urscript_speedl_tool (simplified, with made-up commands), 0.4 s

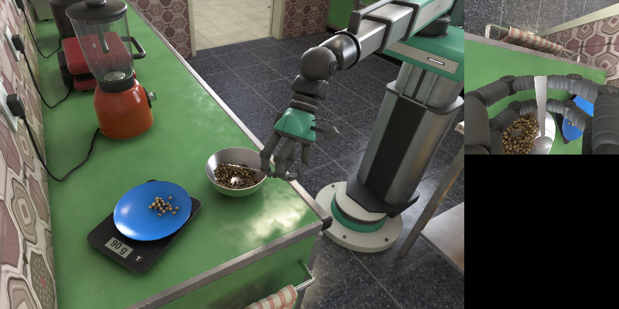R 99 474 477, -30 80 -52, -64 -57 -51, 9, tips 18 -13 130, 18 12 129, -18 12 136, -18 -12 136. Camera 598, 0 65 76, 100 0 0

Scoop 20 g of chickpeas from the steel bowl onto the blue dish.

speedl(in_tool([0.014, -0.041, -0.033, -0.03, 0.01, 0.05]), a=5)
rq_move(255)
set_thumb([0.000, 0.000, 0.000])
set_index([0.000, 0.000, 0.000])
set_middle([0.000, 0.000, 0.000])
set_ring([0.000, 0.000, 0.000])
